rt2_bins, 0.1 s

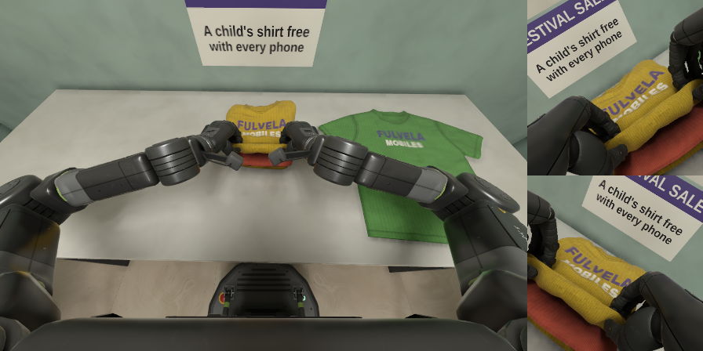R 470 -59 68, 28 22 -94, 95 11 30, 3, tips 17 42 122, 20 61 126, 4 60 126, -13 56 123, -29 58 110. L 475 78 67, 30 -24 -92, -92 18 -35, 4, tips 18 -41 123, 21 -60 126, 3 -59 126, -13 -56 121, -29 -57 110. Base. Head 0 50. Camera 142 0 459, 52 0 -85, 0 -100 0

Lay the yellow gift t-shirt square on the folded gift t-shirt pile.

0 128 128 128 128 128 128 126 128 124 128 128 131 128 128 128 128 128 132 128 128 129 128 128 128 128 128 128 128 127 128 132 128 128 123 128 128 124 128 128 128 128 129 126 128 128 128 128 128 128
